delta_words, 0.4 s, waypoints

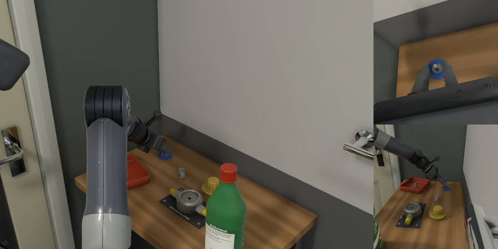R -79 766 1232, 46 69 56, 77 -1 -64, 28. Camera 809, 0 48 88, 100 -1 0

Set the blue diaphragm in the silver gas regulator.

R right 6 down 19 away 11 tipaway 0
